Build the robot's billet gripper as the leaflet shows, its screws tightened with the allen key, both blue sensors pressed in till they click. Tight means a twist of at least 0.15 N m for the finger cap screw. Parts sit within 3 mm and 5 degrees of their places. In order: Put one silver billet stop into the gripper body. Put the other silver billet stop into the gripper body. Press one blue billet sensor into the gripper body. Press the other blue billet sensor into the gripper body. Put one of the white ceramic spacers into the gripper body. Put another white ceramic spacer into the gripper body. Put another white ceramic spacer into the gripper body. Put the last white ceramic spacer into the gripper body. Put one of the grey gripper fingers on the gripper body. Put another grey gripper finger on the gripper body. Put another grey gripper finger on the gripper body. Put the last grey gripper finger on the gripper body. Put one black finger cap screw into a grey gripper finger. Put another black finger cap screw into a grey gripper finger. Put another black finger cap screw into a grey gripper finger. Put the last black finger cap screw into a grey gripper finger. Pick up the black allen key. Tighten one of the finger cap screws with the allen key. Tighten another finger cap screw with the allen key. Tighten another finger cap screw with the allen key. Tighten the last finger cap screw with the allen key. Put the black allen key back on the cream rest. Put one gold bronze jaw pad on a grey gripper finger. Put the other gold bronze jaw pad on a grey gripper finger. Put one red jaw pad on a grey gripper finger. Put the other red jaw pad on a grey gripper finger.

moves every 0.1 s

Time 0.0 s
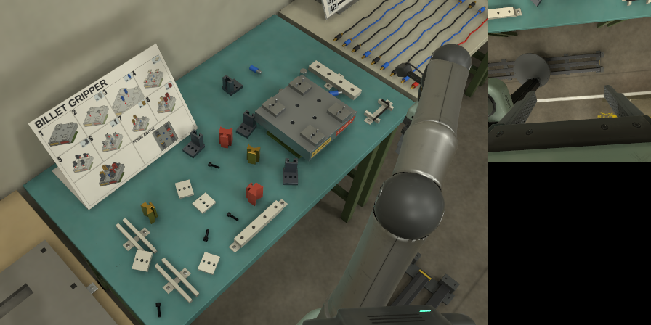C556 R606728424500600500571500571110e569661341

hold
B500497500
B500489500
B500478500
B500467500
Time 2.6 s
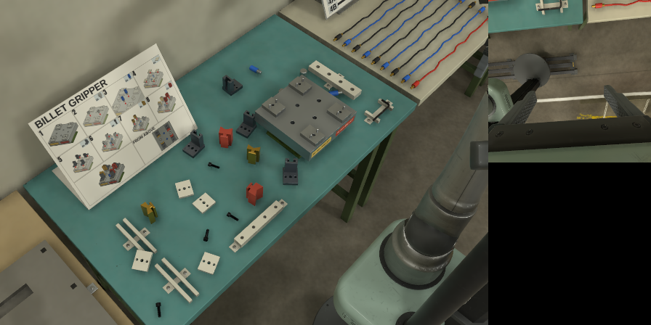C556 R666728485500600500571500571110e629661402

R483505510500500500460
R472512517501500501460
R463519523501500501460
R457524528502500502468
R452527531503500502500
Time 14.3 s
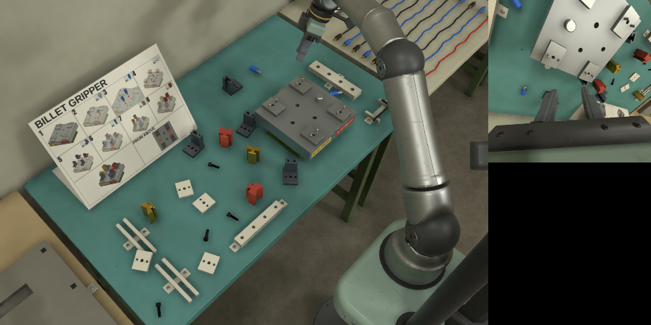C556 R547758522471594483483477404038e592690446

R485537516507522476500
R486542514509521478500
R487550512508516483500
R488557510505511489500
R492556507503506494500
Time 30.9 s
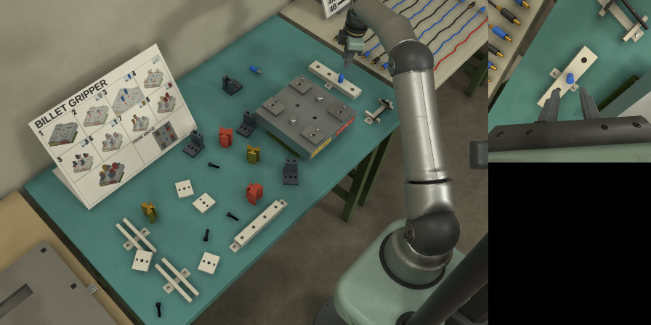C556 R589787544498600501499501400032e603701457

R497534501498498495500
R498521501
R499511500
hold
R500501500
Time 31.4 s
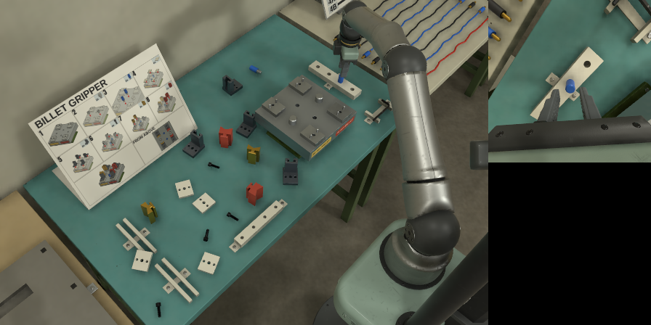C556 R589796544500600500500500400032e601707460

hold
hold
R500506499
R500511499500500499500
R499515499
R499517500
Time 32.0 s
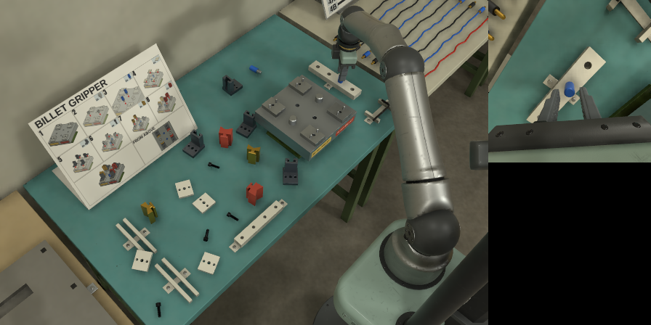C556 R588801544501600500501500400032e600708461

R501515500
R501511500
R500505500
R500502500
hold
hold
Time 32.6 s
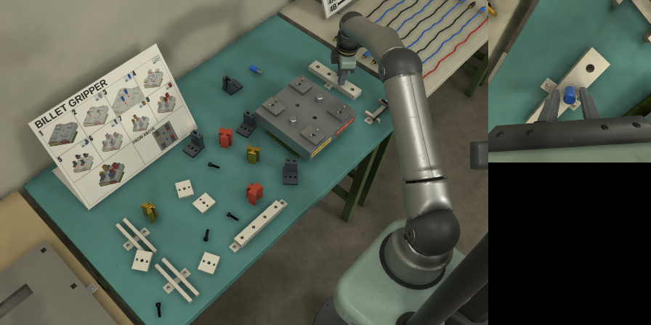C556 R589805544501600500500500400032e600710462

R500500500500500500468
hold
hold
hold
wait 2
R500490500
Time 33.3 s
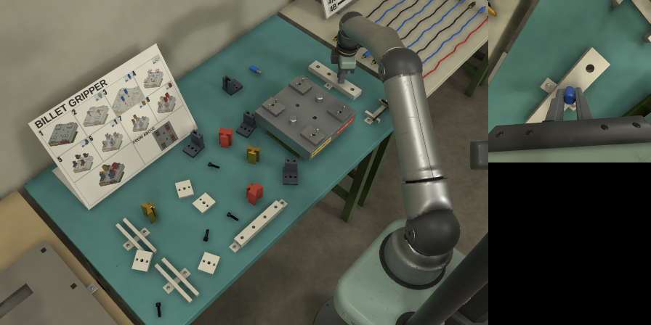C556 R589805544501600500500500400017e600710462

R499479499
R495466495
R488459488
R477458477
R466463466
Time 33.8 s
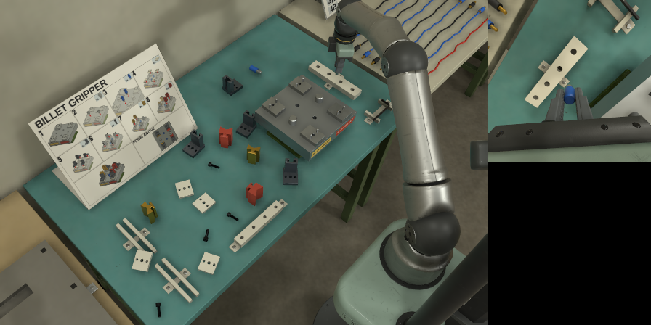C556 R583787539501600500500500400017e598698454

R459471459
R457479457e487469469
R455488456499500501500
R455495455
R458502458
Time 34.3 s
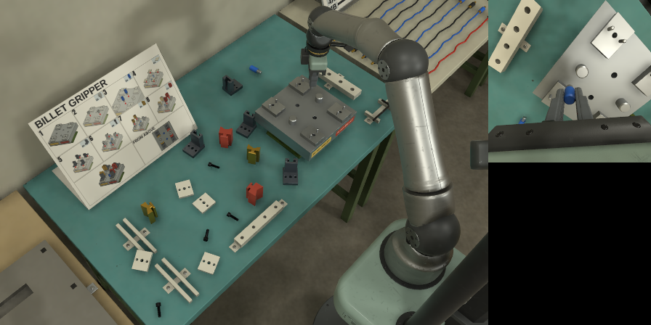C556 R557777512500600500500500400017e590682437

R465508465
R478513478
R489514489
R496510496
R498504498
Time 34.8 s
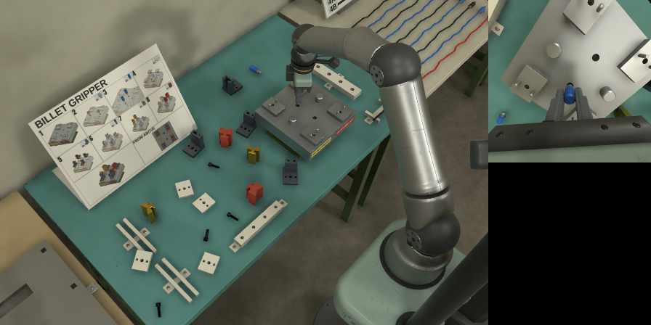C556 R549783503500600500500500400017e584680433

hold
hold
hold
R500503501
R500506501501500501500
R500506500
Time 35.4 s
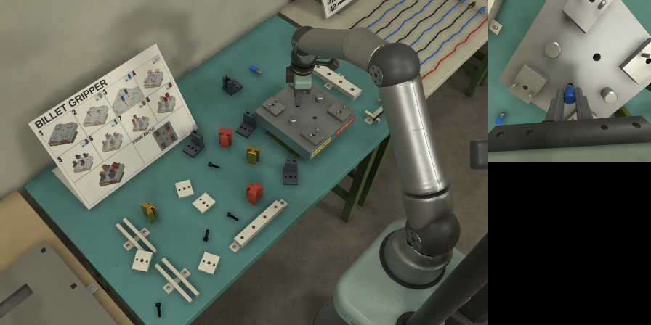C556 R548784503500600500500500400017e584681433

R501506500
R500510500
R500513500
R500512500
R500510500
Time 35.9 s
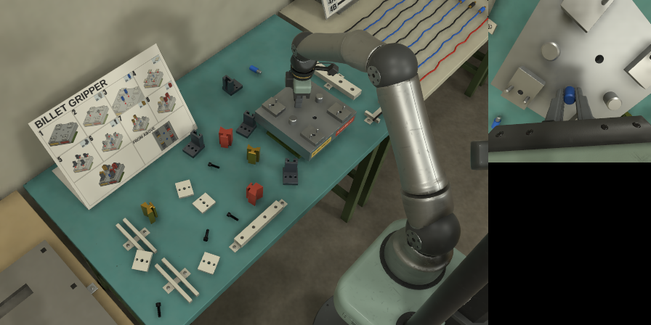C556 R548789503499600501500501400017e583682435

hold
R500509500
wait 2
R500507500
R500504500
R500500500
R500497500
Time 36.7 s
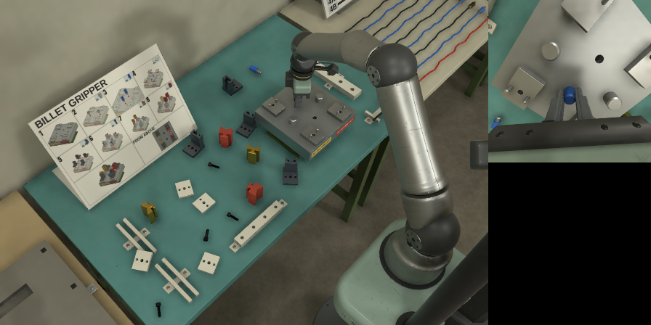C556 R548789503499600500500500400017e583682434

hold
hold
R500497500500500500511
hold
R500498500
hold
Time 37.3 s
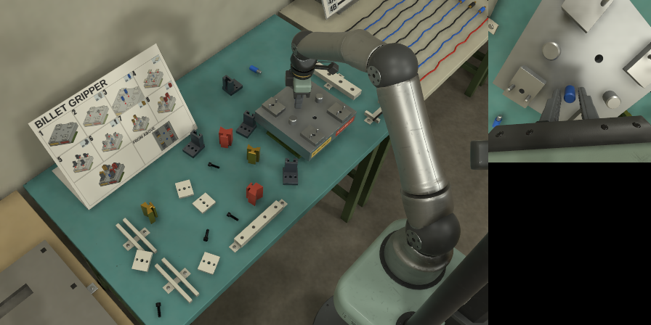C556 R548788503499600501500501400028e583682434

hold
hold
hold
R500492500500500500504
R500482500500501501500
R499468501502504504500e512487489
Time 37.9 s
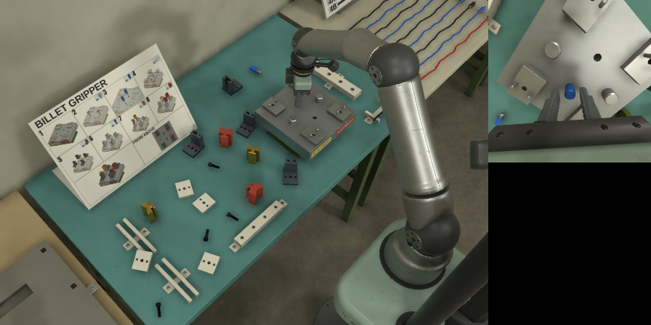C556 R548784503499600500500500400032e584680433

R497459505504507506500e515483485
R492457516506510509500e511488488
R483464529507512512500e506497497
R477487541507513513500e500510513
R474511549507513514500
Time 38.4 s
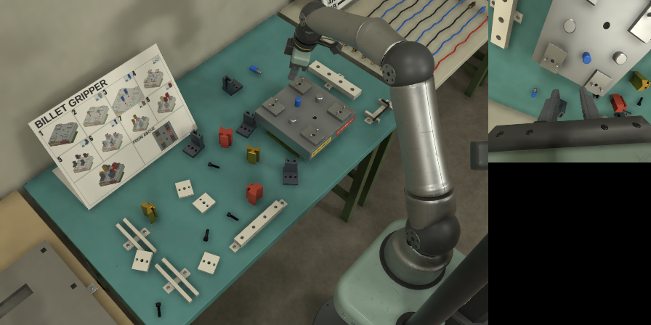C556 R542766515482597513479510403032e589677431

R473526551506513515500
R474531549506513515500
R475533547506513516500
R475534546505513516500
R476535545505512517500
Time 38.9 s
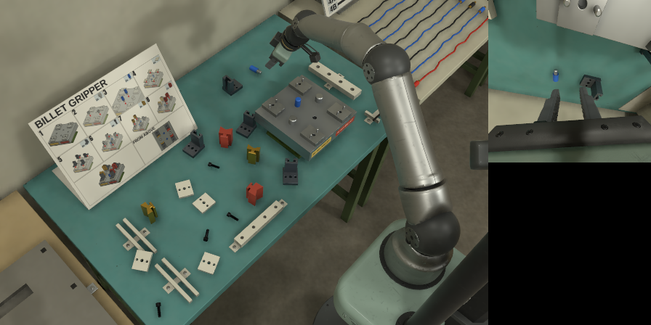C556 R527782542461587529453509412032e585696449

R476536543504511517500
R480534539503510514500
R484531531503507511500
R490524519502504507500
R496518509
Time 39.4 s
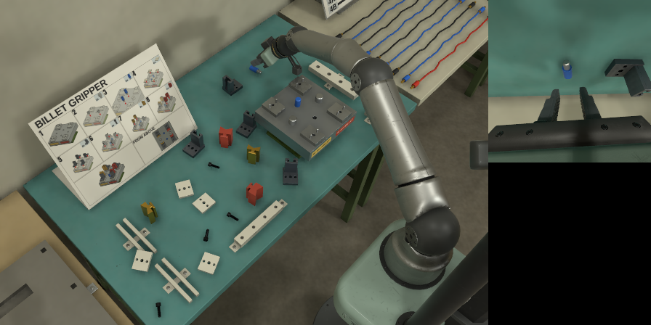C556 R517798560448575540439500421032e584719462

R497510503
hold
R500502500
hold
R500501500
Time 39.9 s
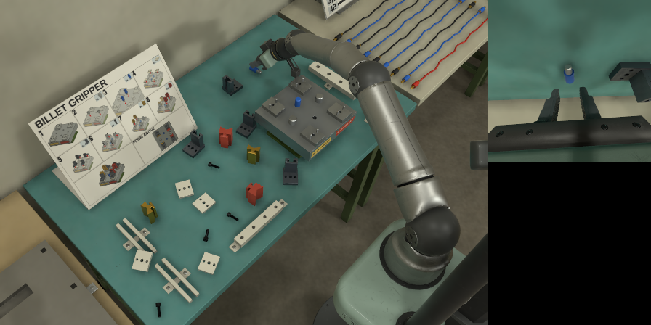C556 R517801561447575541439500421032e584721463

hold
hold
hold
R500505499
R500510499
R499515499500501501500
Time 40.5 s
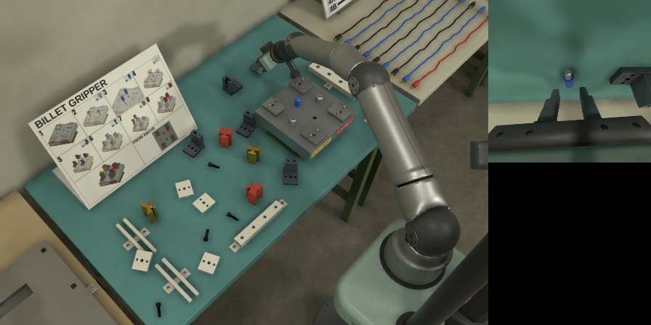C556 R517804561447574541439500421032e584722463

R499516500
R500514500
R500511500
R500506500
hold
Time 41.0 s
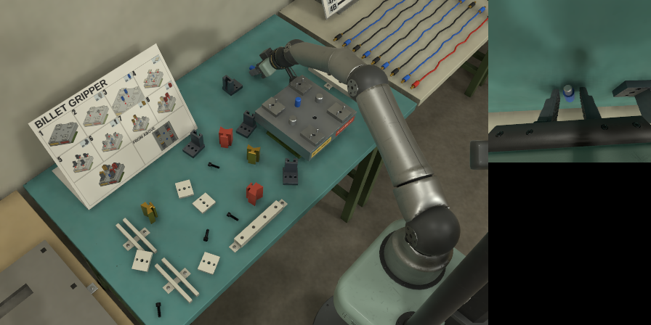C556 R516810561447574541438499421032e584726464

hold
R500500500500500500468
hold
hold
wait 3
R500492496501499499500
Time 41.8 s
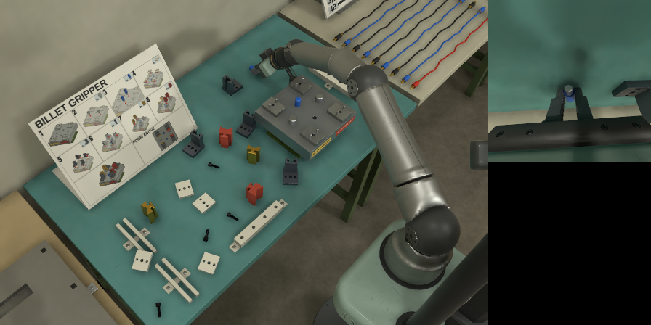C556 R516810561447574541438499421016e584726464

R498485490501497497500
R496480478503492492500
R494482467505486487500e495465484
R495484465507480483500
R496488468507475480500
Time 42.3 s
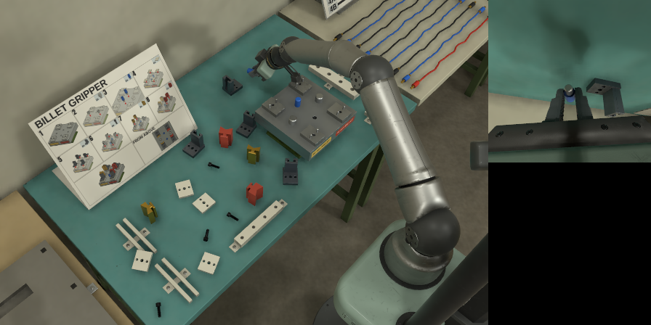C556 R515802550452579538453513413016e582711457

R495490469507473479500
R496490470507473480500
R496491470506473480500
R496492470505473480500
R496491470504472481500
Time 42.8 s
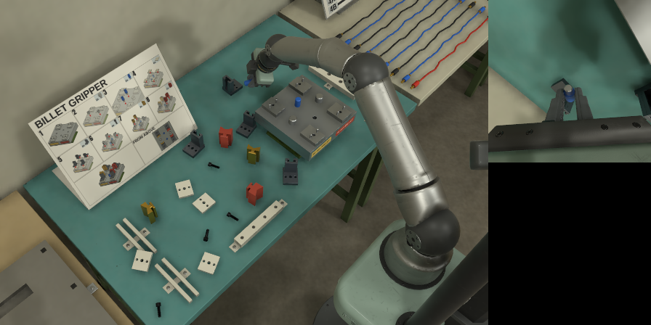C556 R512796531469591528517534407016e575701448

R497491471504471482500
R497492471503471483500
R495492470502471483500
R496493470501471483500
R496493469500470484500
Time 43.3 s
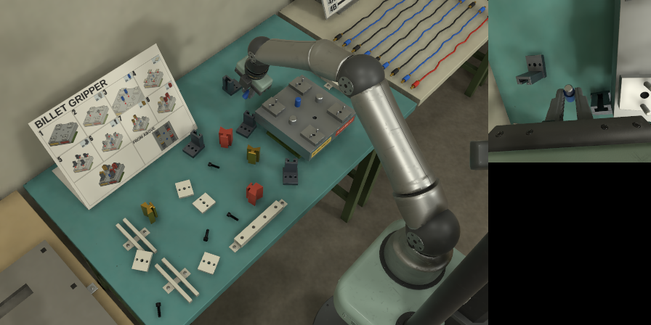C556 R510791514487597521573524436016e570695440

R496493470499470484500
R496493470499470484500e495495492
R496494470498470485500
R496495470497470485500
R496495469496470485500
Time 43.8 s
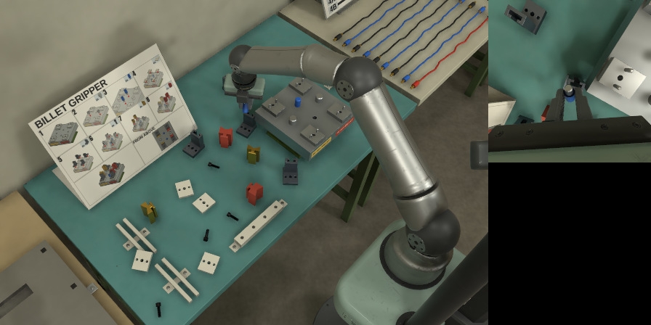C556 R508788498505599516599497488016e567692435

R496496469495470485500
R496496470494471485500
R496497470493471485500
R496498470492470485500
R496499470492471485500
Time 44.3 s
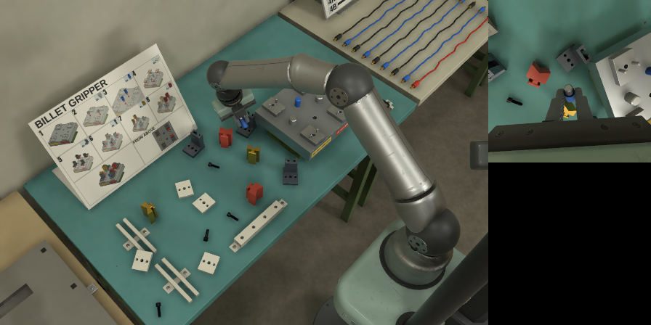C556 R506786481525596513584472546016e562692430

R495501470491471486500
R496503469490471486500
R497504470489472485500
R496506471488472485500
R496509472487473485500
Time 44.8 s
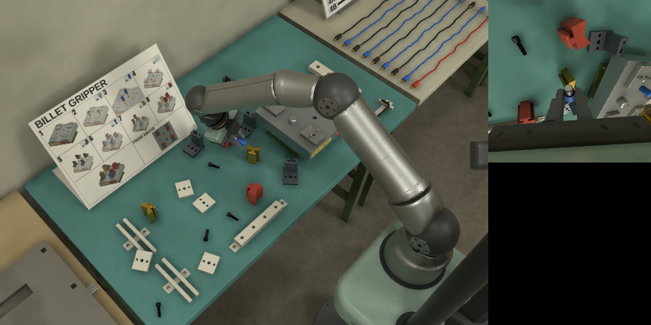C556 R504787464543589514537468587016e555696426

R497512473486473484500e483518500
R497516475485474484500e482522501
R498521479485475485500e481525500
R498528482486478486500
R498532486488482488500
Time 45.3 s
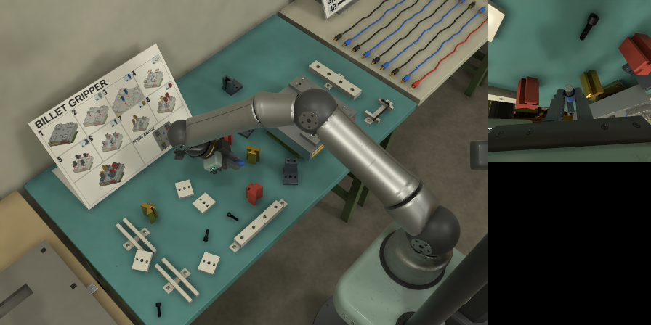C556 R503798451561578516485491598016e545708426

R499528492493489493500
R500519497497496497500
R500510499
R500505500500499500500
hold
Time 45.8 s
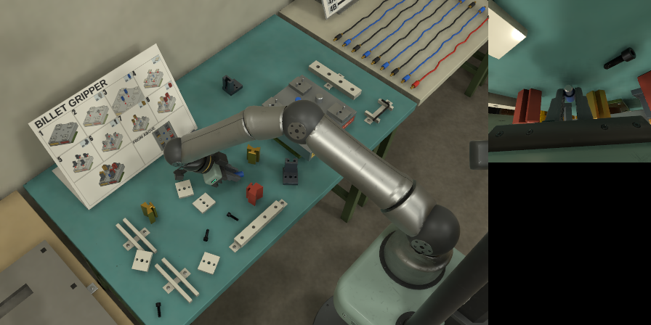C556 R502807449565574517474500597016e540716426

R500500500
hold
hold
R500503500
R500506500
R500507500500501500500
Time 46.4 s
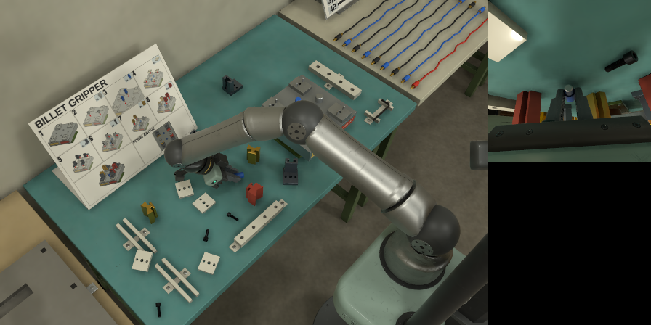C556 R502808449565574518474500596016e540717426

R499505500
R499503500
hold
hold
R501500500500500500511
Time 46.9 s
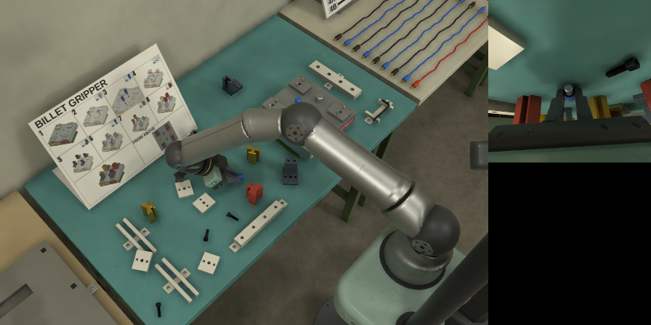C556 R502810449565574517474500597016e540718426

hold
R500500500
hold
hold
hold
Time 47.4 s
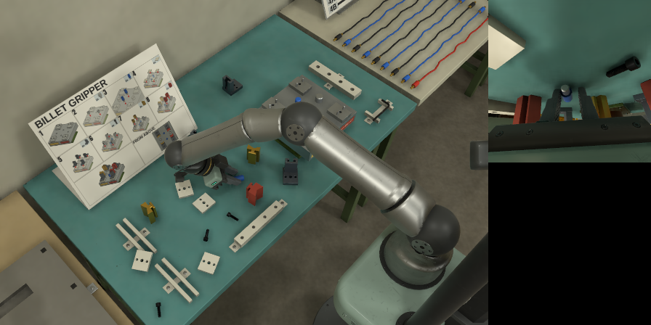C556 R502810449565574517474500597027e540718426

R500491500500500500504
R500483500499500502500
R500481500497500511500
R500485500494500521500
R499488500493500528500e546455517
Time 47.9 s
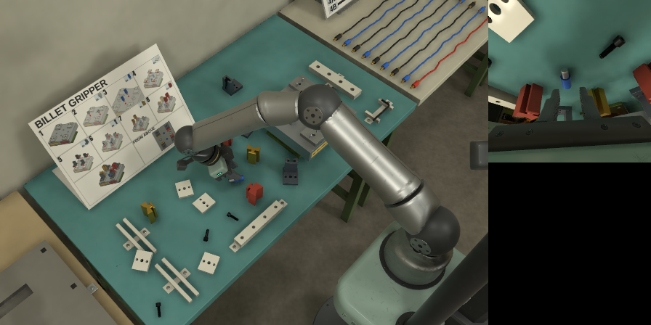C556 R502802449547588513474500597031e548706428

R497491499492500531500
R497491499491500532500
R498490499491500532500
R500490500491500532500
R502491501491500532500
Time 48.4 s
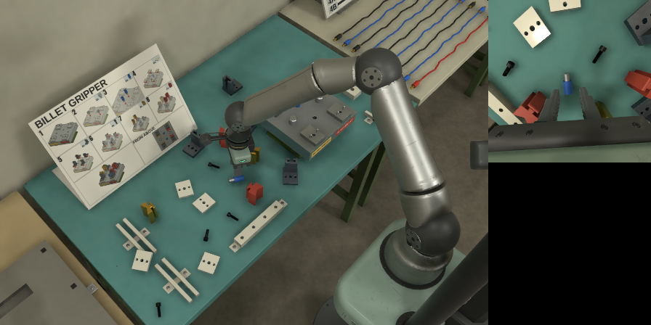C556 R501797449489599497474500597031e577687436

R504498502492500529500
R506505502493500525500
R504510501495500515500
R503513501498500506500
R500511500
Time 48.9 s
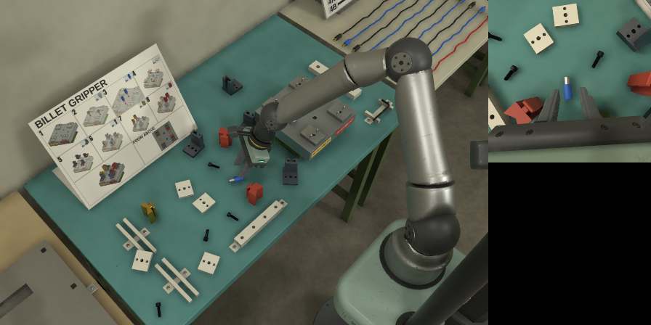C556 R504801449460591489474500597031e595688446

R501505500
hold
R500501500
hold
hold
R500504498500499501500
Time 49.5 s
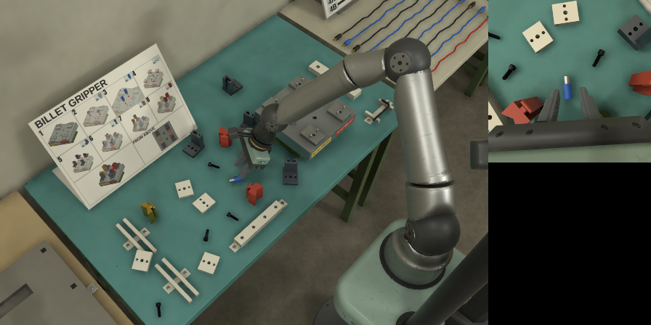C556 R504802449460591489474500597031e595689446

R500509496
R500515497
R500517498
R500515499
R500511500
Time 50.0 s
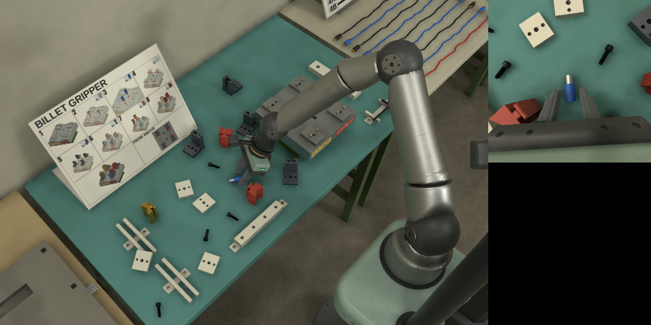C556 R504809448459590489473500596031e592692448

R500506500
hold
hold
hold
R500500500500500500468
hold
